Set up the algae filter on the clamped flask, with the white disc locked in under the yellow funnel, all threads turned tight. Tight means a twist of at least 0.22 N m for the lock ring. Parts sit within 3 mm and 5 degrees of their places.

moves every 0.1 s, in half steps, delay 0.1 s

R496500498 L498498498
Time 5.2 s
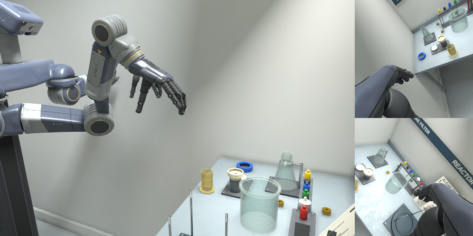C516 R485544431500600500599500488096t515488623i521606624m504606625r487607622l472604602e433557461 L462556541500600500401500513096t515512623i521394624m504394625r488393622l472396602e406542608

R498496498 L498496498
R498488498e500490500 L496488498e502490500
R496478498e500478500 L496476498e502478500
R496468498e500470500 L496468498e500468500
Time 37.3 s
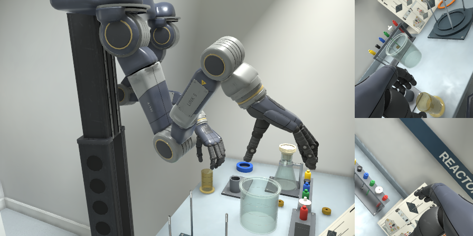C516 R548561382500600500598500482096t515488623i521606624m504606625r487607622l472604602e493566426 L521609481501600500445501583057t515489624i521418625m504417626r488417622l472415610e440555540

L498522502
L498544502
L498548502
L498538502
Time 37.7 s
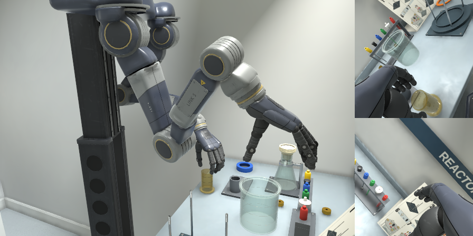C516 R547561382500600500598500482096t515488623i521606624m504606625r487607622l472604602e493566426 L521615482500600500445501583057t515489624i521418625m504417626r488417622l472415610e440555540

L498520500
hold
hold
L498500502t500495500i500504500m500504500r500504500l500503500
Lt500488500i500512500m500512500r500512500l500511500
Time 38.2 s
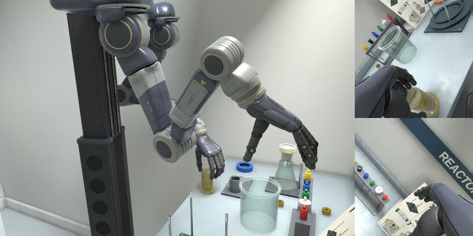C516 R547561382500600500598500482096t515488623i521606624m504606625r487607622l472604602e493566426 L521619481501600499445501583057t515489624i521418625m504417626r488417622l472415610e441555541

Lt500495500i500502500m500501500r500506500l500506500
L498500500i500502500m500502500l500500499
Lt500497500i500505500m500505500r500504500l501503500
Li500505500m500506500
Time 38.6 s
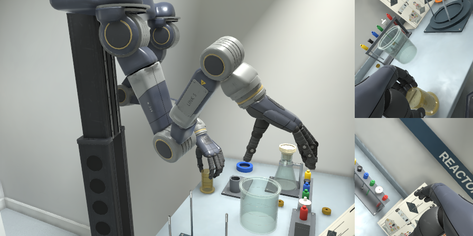C516 R548561382500600500598500482096t515488623i521606624m504606625r487607622l472604602e493566426 L521619482501600499445501583045t515482624i521423625m504422626r488425622l472422609e441555541

Li500505500m500506500l500505500
Lt500496499i500502499m500501499r500504500l500506500
Lt501490498i500505499m500503499
Lt501483496i500508498m500504498
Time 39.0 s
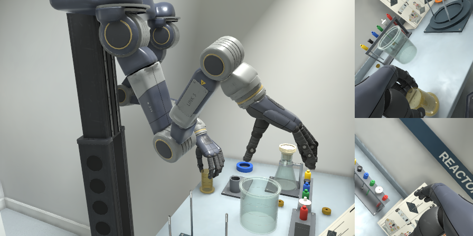C516 R547561382500600500598500482096t515488623i521606624m504606625r487607622l472604602e493566426 L521619481501600499445501583039t515481625i521427625m504427626r488430622l472427609e441555541

Lt501483496
Lt501483496i499510498m501506498r500502500l500501500
L498500502t501484497
Lm501507498
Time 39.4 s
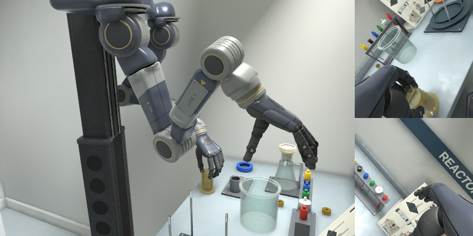C516 R548561382500600500598500482096t515488623i521606624m504606625r487607622l472604602e493566426 L521619481501600499445501583037t515479624i521427625m504426625r488432622l473430610e441555541

hold
hold
L500468500
L504434500
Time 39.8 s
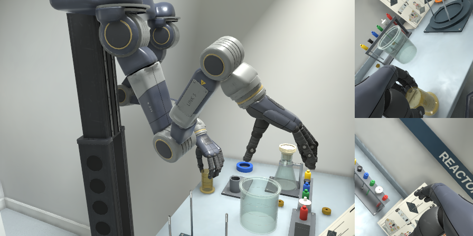C516 R547561382500600500598500482096t515488623i521606624m504606625r487607622l472604602e493566426 L521619482501600499445501583037t515479624i521427625m504427625r488434622l473431610e441555541

L520412502500494500500
L538406502500486500500
L562414502500478500500
L580428502500472500500
